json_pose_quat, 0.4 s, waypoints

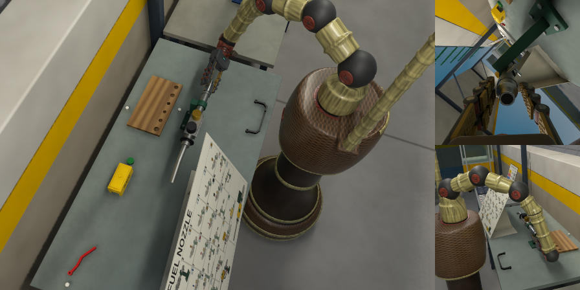R 545 -65 169, 7 100 0, -66 5 -75, 46. Base. Camera 406 936 1556, 2 -46 -89, -97 -23 9
{"arm": {"position": [0.545, -0.065, 0.169], "rotation": [0.670, -0.653, 0.272, 0.225], "gripper": 0.046}, "base": [0.000, 0.000, 0.000]}

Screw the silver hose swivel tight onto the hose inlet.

{"arm": {"position": [0.545, -0.066, 0.170], "rotation": [0.696, -0.708, -0.056, -0.109]}}
